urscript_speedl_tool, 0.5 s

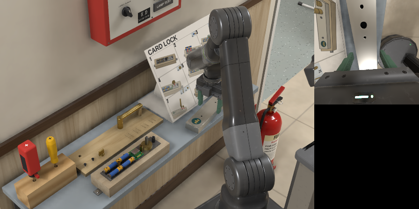R 213 1164 1431, 0 100 0, 81 0 -59, 73. Base. Camera 1204, 0 63 78, 100 -1 0

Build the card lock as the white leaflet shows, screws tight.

speedl(in_tool([0.000, -0.001, 0.036, 0.00, 0.00, 0.00]), a=5)
rq_move(87)
set_base([0.000, 0.000, 0.000])
